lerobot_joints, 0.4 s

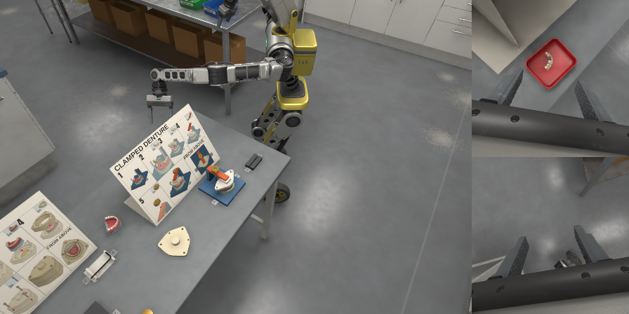R joints 124 78 -97 132 -90 105 87, 351 -337 247, 30 -23 -93, -60 -80 0, 70. L joints 100 26 -121 51 -99 90 113, 595 383 126, 0 58 -81, 100 0 0, 80. Torso joints 422. Base. Camera 192 1385 1087, 4 -64 -77, -100 -5 -1
{"right_j1.pos": 124.2, "right_j2.pos": 78.0, "right_j3.pos": -97.2, "right_j4.pos": 131.5, "right_j5.pos": -89.9, "right_j6.pos": 104.6, "right_j7.pos": 86.9, "right_grip.pos": 64, "left_j1.pos": 100.4, "left_j2.pos": 26.1, "left_j3.pos": -120.8, "left_j4.pos": 50.9, "left_j5.pos": -99.2, "left_j6.pos": 89.5, "left_j7.pos": 113.4, "left_grip.pos": 72, "t1.pos": 422.2, "forward.pos": 0.0, "left.pos": 0.0, "turn_left.pos": 0.0}

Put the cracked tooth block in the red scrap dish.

{"right_j1.pos": 124.2, "right_j2.pos": 78.0, "right_j3.pos": -97.2, "right_j4.pos": 131.5, "right_j5.pos": -89.9, "right_j6.pos": 104.6, "right_j7.pos": 86.9, "right_grip.pos": 64, "left_j1.pos": 101.5, "left_j2.pos": 25.3, "left_j3.pos": -120.3, "left_j4.pos": 52.3, "left_j5.pos": -98.7, "left_j6.pos": 91.5, "left_j7.pos": 114.8, "left_grip.pos": 72, "t1.pos": 422.2, "forward.pos": -0.1, "left.pos": 0.1, "turn_left.pos": 0.0}
